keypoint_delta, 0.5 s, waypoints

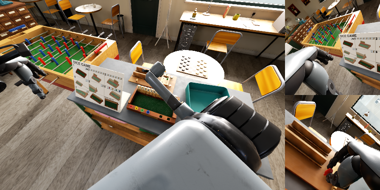R 111 580 585, 1 100 6, 33 -6 94, 2, tips 16 33 123, 24 57 125, 6 45 64, -13 42 57. L -363 270 244, 0 100 0, 56 0 -83, 96, tips 17 13 122, 29 -106 123, 6 -107 125, -18 -107 121. Base. Head -34 54. Camera 707, 0 81 59, 100 0 0

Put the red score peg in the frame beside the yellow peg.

R370502362502499503494499496t503508498i499492497m500500500r500499500 L500500500501500500500500500 B500500500
